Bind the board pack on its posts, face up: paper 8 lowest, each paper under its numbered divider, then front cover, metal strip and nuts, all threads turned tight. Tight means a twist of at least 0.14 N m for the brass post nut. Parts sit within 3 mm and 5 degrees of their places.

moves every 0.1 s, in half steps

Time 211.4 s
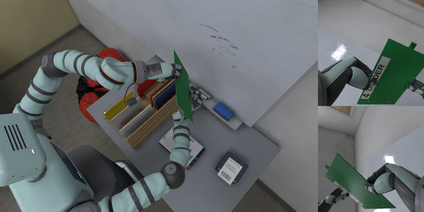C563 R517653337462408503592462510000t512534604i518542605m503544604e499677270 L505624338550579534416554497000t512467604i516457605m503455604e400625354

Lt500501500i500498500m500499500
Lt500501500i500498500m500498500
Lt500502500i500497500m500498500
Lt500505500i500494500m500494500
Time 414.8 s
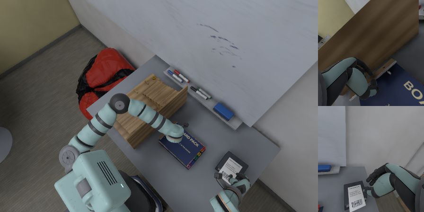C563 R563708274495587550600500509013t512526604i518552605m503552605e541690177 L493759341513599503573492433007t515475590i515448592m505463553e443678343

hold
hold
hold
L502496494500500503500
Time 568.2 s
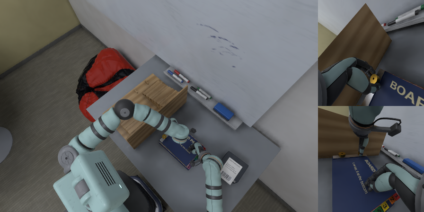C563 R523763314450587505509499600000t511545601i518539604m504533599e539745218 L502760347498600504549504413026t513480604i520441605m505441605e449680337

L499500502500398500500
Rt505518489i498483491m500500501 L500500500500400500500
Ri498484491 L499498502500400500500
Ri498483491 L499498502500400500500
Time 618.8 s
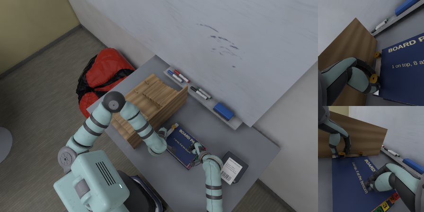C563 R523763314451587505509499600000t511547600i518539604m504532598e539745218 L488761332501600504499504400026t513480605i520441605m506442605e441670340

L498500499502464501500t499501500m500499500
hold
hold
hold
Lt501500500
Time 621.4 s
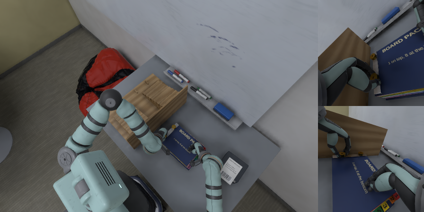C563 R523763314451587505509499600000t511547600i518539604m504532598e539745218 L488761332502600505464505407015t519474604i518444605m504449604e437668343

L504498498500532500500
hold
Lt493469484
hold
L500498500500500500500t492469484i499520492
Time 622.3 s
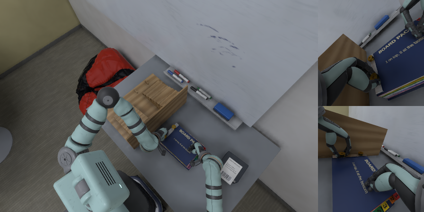C563 R523763314451587505509499600000t511547600i518539604m504532598e539745218 L488761332502600505452505412015t519474604i519444605m504448604e434667344

hold
Lt489469484i499519493m500512494
Rt504518488i499483492
Rt504518487 Lt514476489i498519493m500512494
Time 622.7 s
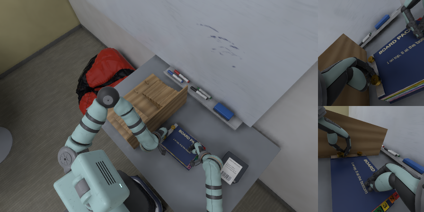C563 R523763314451587505509499600000t511547600i517539604m504532598e539745218 L488761333502600505453505412000t502455595i520451604m505451603e434667344

Rt504518488m499501501 Lt513487495i498514495m500512495
Rt503517489i500483490m499502501 Lm499513494
Rt503517490i501484490 Lt510487493i497512496m497514494
Rt504516490 Lt509488493i497512495m497515493
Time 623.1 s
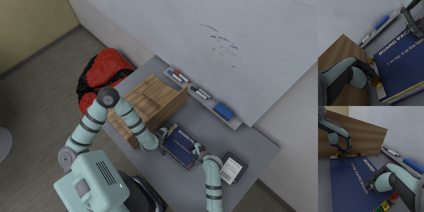C563 R523764314450587505509499600000t510548599i516536602m504533598e539745218 L488761332502600505452505412000t506453597i520455604m505450605e434667344

Ri501486491m499501502 L500498497500502500500t508497498i498506497m499510496
Rt505516490i501487492 L503498497497504500500t504514504i500495500m501499499
Lt505527507i500487502m501491501
Ri500487493 Lt505530508i501485502m500490501
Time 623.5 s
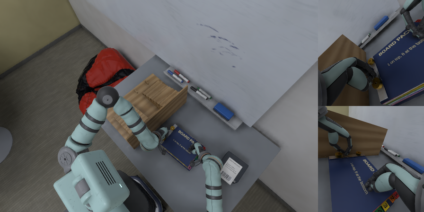C563 R523764314451587505509499600000t510548599i516535602m505532598e539745217 L488761333502600504451504413001t508460598i520447605m505445605e434667345

L500498494t505531508i500490502
Rt506516491i499487493m500501503 Lt507530506i500496500m500497500
Ri499486492 Lt509528504
Lt510527503m500501499
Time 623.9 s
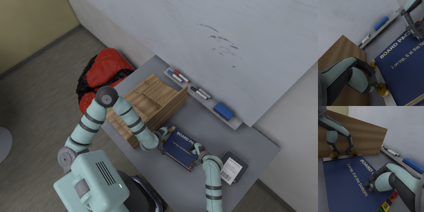C563 R523764314451587505510499600000t512548599i517536603m503530596e539745217 L488760333502600504451504413022t510476603i520441605m505440606e433667345

Lt511526502
Rt504517489
Lt510519501
Lt509515500
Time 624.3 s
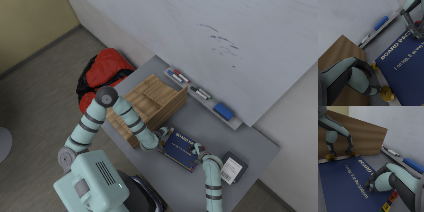C563 R523764314451587505510500600000t512548599i517536603m503530596e539745218 L488760333502600503451504413032t512486605i520441605m505441605e433667345

Lt509512500
Lt509511500
Lt509510500
Lt509509500
Lt508508500
Lt508507500
Lt508506501
L501504496t508505501
Lt508505501
L499498502t508504500
L499492507500500500500
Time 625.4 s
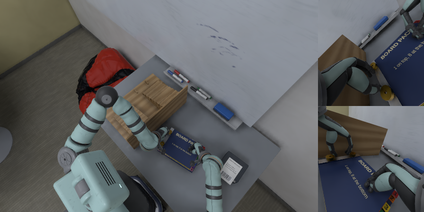C563 R523764314451587505509499600000t512548599i517536603m503530596e539745218 L488760333502600503450504413031t515485605i520441605m505441605e433667345

L499484507t505503500
L499476504t502501500
L500470503t497498500
L500470503t494495499
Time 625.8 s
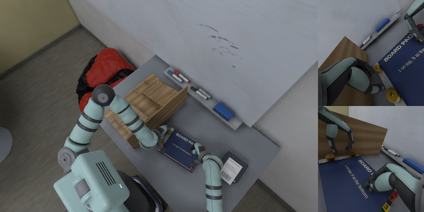C563 R523764314451587505509499600000t512548599i517536603m503530596e539745218 L488755334502600503450504413033t519486605i520441605m505441605e430664345

L500480503t494494499
L499494502
hold
hold
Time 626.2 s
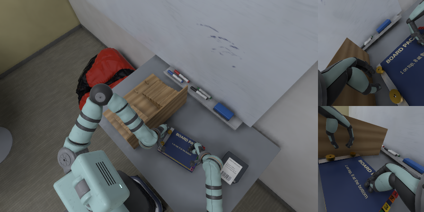C563 R523764314451587505509499600000t512548599i517536603m503530596e539745218 L488753334502600503450504413027t513481604i520441605m505441605e429663345

L500492500t499503500i500496500m500496500
L500482500
R498506499 L499468502t500503500
R498498499 L497454500
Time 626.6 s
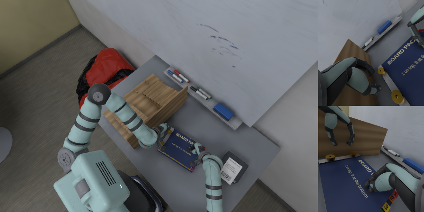C563 R523764314451587505509500600000t512548599i517536603m503530596e539745218 L488750334502600503450504413033t513483604i520438605m505438605e426660345

R498480499 L487438499
R495458496t504517490 L473424498
R493434486t503506496i499496497m500508504 L449414495
R494420471t501485503i501514503m500521506 L432410493
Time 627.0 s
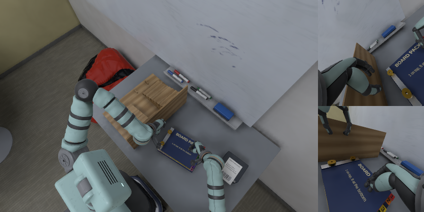C563 R523755313450587505509500600000t512547600i517536603m504532599e542740217 L482734334503600503450504413034t513484604i520437605m505437605e414651344

R492414451t501471505i501527504m500526506 L427412492e406482511
R493412435i501523504m499527507 L429418493e408504523
R494414431t502470507i501521504 L443436495e428514522
R494416431t501469507i501521505m499524509 L460454497e454514513
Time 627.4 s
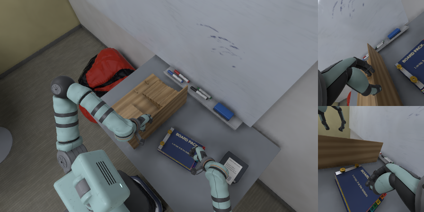C563 R522739302451587505510499600000t511547597i517537600m504536596e546729207 L469717332503600503450504413034t513484604i520437605m505437605e393649347

R496432444t500468507i502522507m499523509 L479476500e478510507
R496452459i502523508m498523510
R497474479t499469507i503524508m498522510
Rm498523511 L498498499
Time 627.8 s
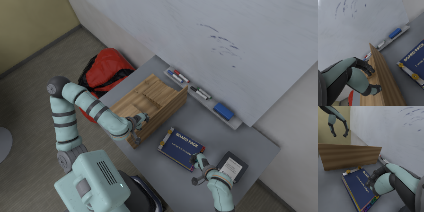C563 R521726291451587505510500600000t511545596i517537599m504537595e548721200 L465713332502600503450504413034t513484604i520437605m505437605e390650347

Rt499469507i503524509m497522510
Rt498470506m496523511
Ri503523508
Rt498483502i501511501m499515505
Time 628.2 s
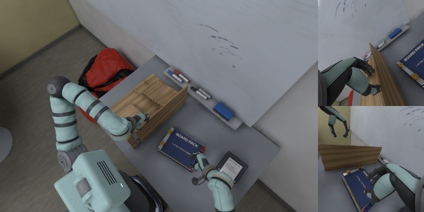C563 R521726291450587505509500600025t510521602i520559608m501557605e548721200 L465713332502600503450504413034t513484604i520437605m505437605e390650347

R498498499t500494501i500505499
R500498497t501498501i499502499m501504500
Rt502500501m501501499 L498496499
Ri499500499m501500499
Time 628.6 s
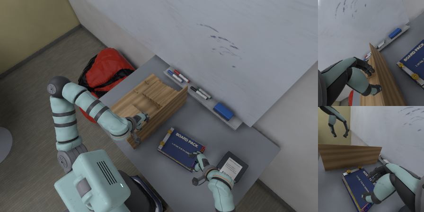C563 R521726290450587505509500600037t510515603i520564607m502564606e548721199 L465713332502600503450504413034t513484604i520437605m505437605e390650347

Ri499500499m501500500
Rm501500500
hold
Rt501501501i499500500
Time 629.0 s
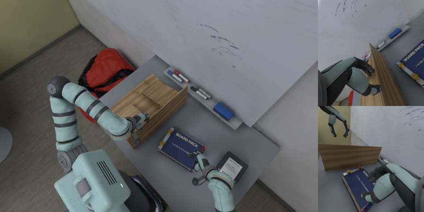C563 R521726290450587505509500600036t511515604i519564606m503564606e548721199 L465713332502600503450504413034t513484604i520437605m505437605e390650347

hold
hold
hold
hold
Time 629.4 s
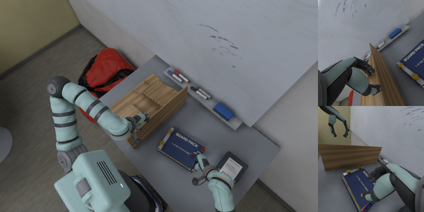C563 R521726290450587505509500600036t512516604i518564606m503564606e548721199 L465713332502600503450504413034t513484604i520437605m505437605e390650347

done
